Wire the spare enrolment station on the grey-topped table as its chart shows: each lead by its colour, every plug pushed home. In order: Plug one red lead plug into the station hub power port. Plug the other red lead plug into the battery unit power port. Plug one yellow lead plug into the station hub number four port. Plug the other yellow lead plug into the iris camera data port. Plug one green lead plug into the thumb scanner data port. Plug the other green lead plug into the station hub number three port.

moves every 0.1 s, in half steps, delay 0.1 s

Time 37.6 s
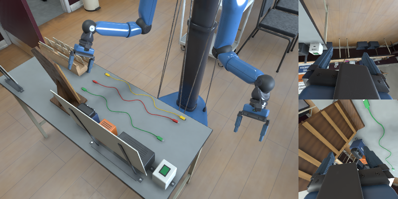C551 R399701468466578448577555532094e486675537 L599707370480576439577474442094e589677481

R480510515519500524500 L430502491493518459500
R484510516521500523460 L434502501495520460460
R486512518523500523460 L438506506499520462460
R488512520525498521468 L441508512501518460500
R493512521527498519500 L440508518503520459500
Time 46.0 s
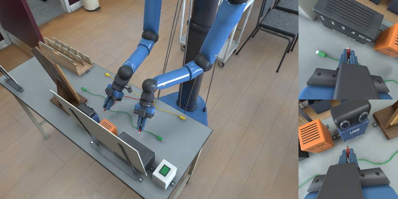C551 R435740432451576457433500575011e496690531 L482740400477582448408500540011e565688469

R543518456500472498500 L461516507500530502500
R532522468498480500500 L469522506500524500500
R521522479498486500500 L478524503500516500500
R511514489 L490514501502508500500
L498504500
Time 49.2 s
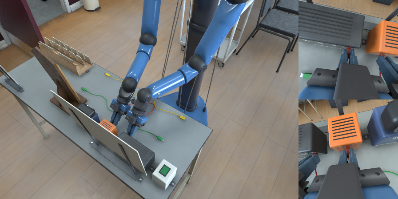C551 R446745411460575447420500560011e493686517 L469745394466582454420500560011e556683462

R500500498500500500513 L498500498500500500513
hold
hold
hold
hold
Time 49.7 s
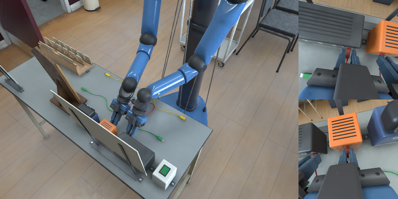C551 R446745411460575447420500560016e493686517 L469745394466582454420500560024e556683462

R500498500
hold
hold
hold
R500484500 L500484500
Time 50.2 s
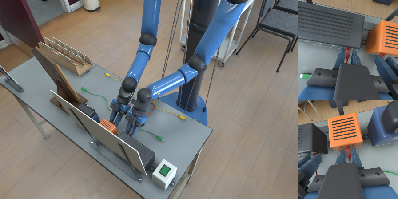C551 R446745411460575447420500560024e493686517 L469745393466582454420500560024e556683462

R497468504500502500500 L504468499
R483462526500512500500 L520462499500488500500
R468464551500524500509 L538464501500474500509
R460474566500532498500 L549474504500468500500
R457484574500536498500 L553484505500466500500
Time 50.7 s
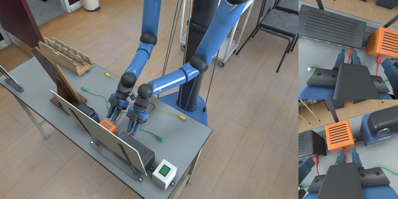C551 R442737416456575451426500567024e494688521 L473738393470582451415500552024e559685464

R458490578502536500500 L558492509500464498500
R460494580502536500500 L558494511500464498500
R464496581500538500500 L558496513500464500500
R466498583500538500500 L560498514500464500500
R471500584502538500500 L561498518500462500500
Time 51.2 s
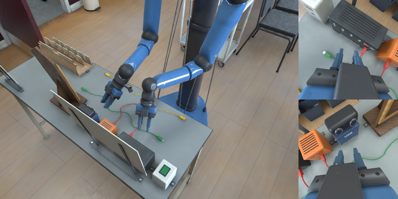C551 R431734438443576469453501588033e496690530 L489735396488582444402500520033e565687468

R473500586502538500500 L561500522500462498500
R477500588500536500500 L560502525500464498500
R479502587500536500500 L560502526500464500500
R483504589502538500500 L560502530498464500500
R487504588502538500500 L561504534500464498500
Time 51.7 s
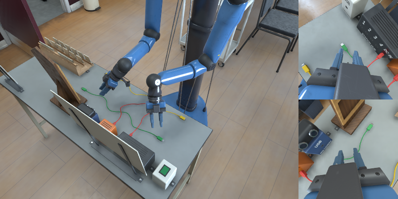C551 R425734460437576488483501599033e499691539 L504735401507582443401500489033e572689473

R491504588500536500500 L559506537500464498500
R495506587500536498500 L556506539500464500500
R497506587502538498500 L556506543500464500500
R501508587502538500500 L556508543500464498500
R505510586502536500500 L555510547500464498500
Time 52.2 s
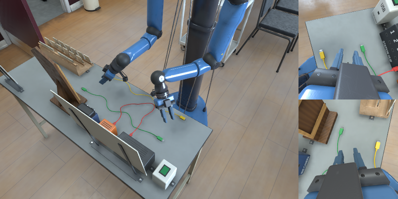C551 R422736487438578514523501597033e502692546 L522736412527581449412499452033e578691477

R507510584502536500500 L551510550500464500500
R511512581500536500500 L549514550502466500500
R512514573500534500500 L542516547502468500500
R509520557502526500500 L533520538500474498500
R507520539502518500500 L522520527500482498500
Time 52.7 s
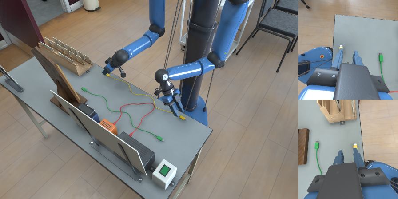C551 R425740510447578534554500584033e507691551 L536740426543582461433500426033e585691480

R505512520 L512512515500490500500
L504504503
hold
hold
R500500500
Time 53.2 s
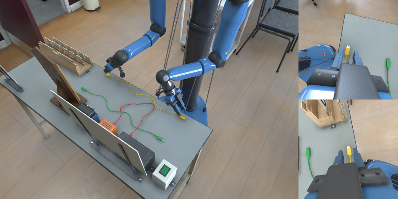C551 R426742515450577539561500579033e508691552 L540743429546581465439500420033e586692481

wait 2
R493514505 L505514495
R487528510 L513528490
R489536507500498500500 L511536493
R494536503 L504536498
R498530500 L500530500
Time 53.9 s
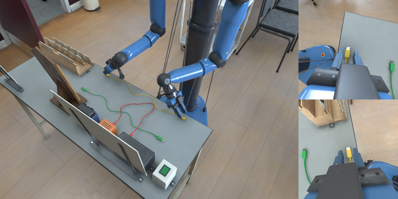C551 R424748517450577538560499580033e508691552 L541748428547581465440500420033e587692481

R500522500 L500522500
R502512500 L500512500
hold
hold
R500500500500500498467 L500500500500500500467
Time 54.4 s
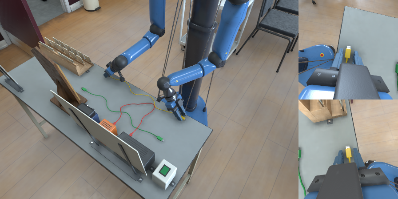C551 R424753517450577538560500580033e507691551 L541753428547581465439500420033e586691481

hold
L500498500
hold
hold
hold
